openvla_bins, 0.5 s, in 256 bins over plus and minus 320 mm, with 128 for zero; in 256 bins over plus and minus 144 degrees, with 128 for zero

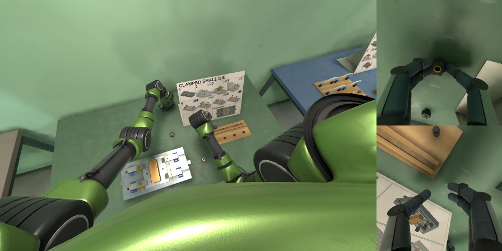R 90 16 862, 0 43 90, -58 74 -35, 32, tips 0 -25 145, 12 24 146, -12 24 146. L -152 -124 978, -13 47 87, 92 -26 28, 24, tips 0 21 145, 12 -20 146, -12 -20 146. Base. Camera 855, 0 -43 -90

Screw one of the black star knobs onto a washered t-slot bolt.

128 128 128 128 128 128 65 128 128 128 128 128 128 128 128 128 124 148 103 128 128 128 18 128 127 128 128 129 128 128 129 128 128 128 128
